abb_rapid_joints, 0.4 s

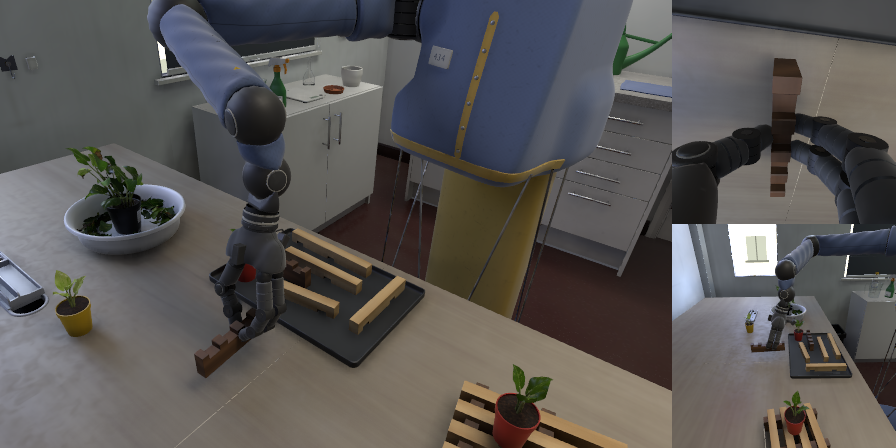R joints 89 20 -101 104 -70 -20 67, 762 62 72, 28 11 -95, -26 97 4, 13, tips 0 -21 176, 15 15 177, -15 15 177. Torso joints 668. Camera 1048 593 626, -58 -63 -51, -75 66 4
MoveAbsJ [88.5,20.0,-101.1,104.1,-70.3,-20.1,67.4], vmax, fine, tool0;
g_MoveTo 13.4;
Set_thumb [0.0,-21.2,175.7];
Set_index [15.2,14.6,177.3];
Set_middle [-15.2,14.9,177.5];
Set_torso [668.1];

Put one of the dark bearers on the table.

MoveAbsJ [87.7,18.8,-102.9,102.3,-69.8,-21.8,72.3], vmax, fine, tool0;
g_MoveTo 0.0;
Set_thumb [0.0,7.8,161.4];
Set_index [15.2,-7.8,167.0];
Set_middle [-15.2,-8.0,167.1];
Set_torso [669.3];
